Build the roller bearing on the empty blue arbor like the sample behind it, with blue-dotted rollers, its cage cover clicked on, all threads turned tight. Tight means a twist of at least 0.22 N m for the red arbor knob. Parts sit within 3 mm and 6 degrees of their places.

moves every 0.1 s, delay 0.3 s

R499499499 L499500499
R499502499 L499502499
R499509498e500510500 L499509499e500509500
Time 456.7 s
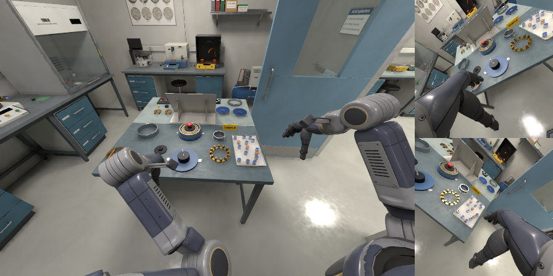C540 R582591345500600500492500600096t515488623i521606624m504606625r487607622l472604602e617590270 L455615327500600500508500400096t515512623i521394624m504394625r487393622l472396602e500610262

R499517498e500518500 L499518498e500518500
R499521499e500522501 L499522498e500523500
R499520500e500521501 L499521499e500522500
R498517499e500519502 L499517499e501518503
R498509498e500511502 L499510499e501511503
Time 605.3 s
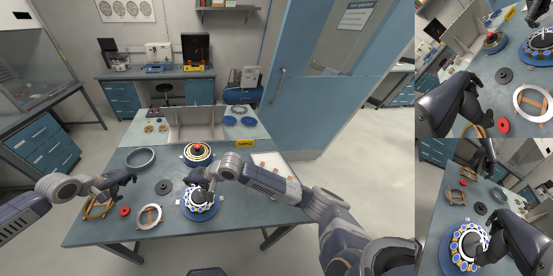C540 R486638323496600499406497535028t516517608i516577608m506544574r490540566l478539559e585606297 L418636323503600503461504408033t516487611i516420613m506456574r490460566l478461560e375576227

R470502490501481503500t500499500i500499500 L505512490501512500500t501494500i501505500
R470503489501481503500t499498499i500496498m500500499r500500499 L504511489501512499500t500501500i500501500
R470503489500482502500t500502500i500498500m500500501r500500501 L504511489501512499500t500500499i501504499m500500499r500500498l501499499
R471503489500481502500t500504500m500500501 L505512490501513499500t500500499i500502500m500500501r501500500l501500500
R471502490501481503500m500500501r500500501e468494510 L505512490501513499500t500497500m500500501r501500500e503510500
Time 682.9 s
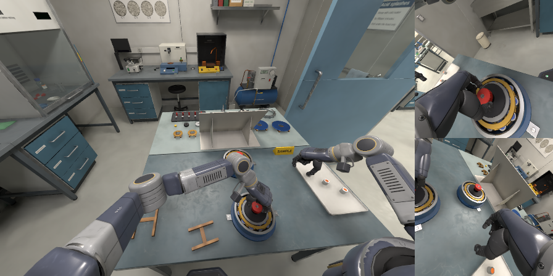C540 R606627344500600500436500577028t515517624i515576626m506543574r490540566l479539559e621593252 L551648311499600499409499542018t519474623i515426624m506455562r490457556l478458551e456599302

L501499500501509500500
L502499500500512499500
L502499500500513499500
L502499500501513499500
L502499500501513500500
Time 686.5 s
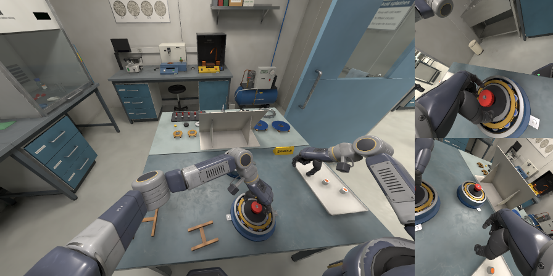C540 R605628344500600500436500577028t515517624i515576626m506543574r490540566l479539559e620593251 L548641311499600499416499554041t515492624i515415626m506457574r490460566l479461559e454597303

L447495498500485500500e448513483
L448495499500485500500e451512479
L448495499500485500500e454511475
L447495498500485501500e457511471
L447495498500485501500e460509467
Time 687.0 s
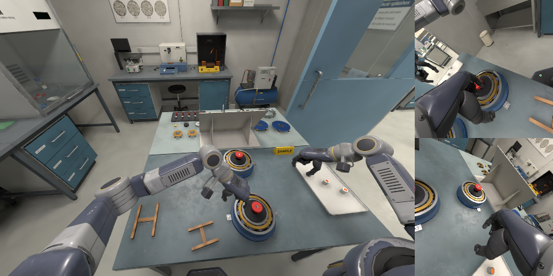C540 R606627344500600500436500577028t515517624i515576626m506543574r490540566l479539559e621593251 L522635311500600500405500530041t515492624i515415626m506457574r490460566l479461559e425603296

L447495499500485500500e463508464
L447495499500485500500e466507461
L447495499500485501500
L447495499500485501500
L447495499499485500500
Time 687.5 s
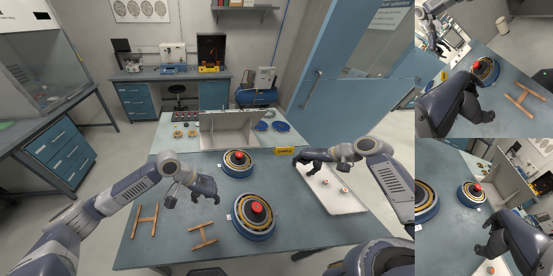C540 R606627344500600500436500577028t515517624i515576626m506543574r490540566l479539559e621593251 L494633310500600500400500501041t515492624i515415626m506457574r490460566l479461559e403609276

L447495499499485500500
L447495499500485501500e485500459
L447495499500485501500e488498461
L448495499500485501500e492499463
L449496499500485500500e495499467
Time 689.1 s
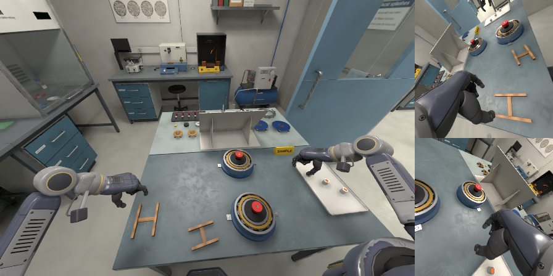C540 R606627345500600500436500577028t515517624i515576626m506543574r490540566l479539559e621592252 L433627310500600500418500443041t515492624i515415626m506457574r490460566l479461559e390611233

hold
hold
L500499499
hold
hold
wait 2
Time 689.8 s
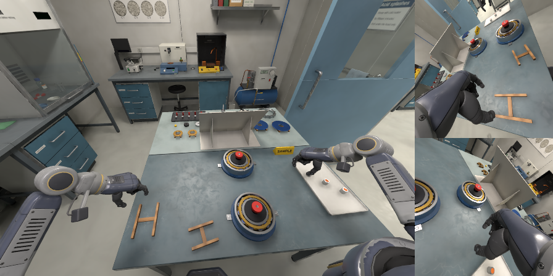C540 R606627345500600500436500577028t515517624i515576626m506543574r490540566l479539559e621592252 L433627311500600500418500443041t515492624i515415626m506457574r490460566l479461559e390611234

hold
hold
hold
hold
hold
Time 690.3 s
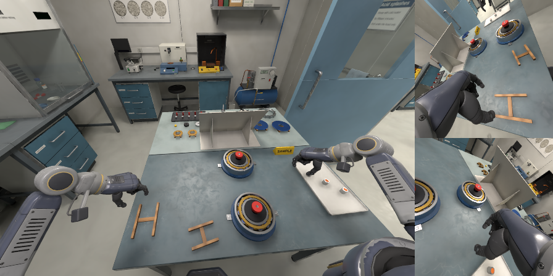C540 R606627345500600500436500577028t515517624i515576626m506543574r490540566l479539559e621592252 L433627311500600500418500443041t515492624i515415626m506457574r490460566l479461559e390611234

done
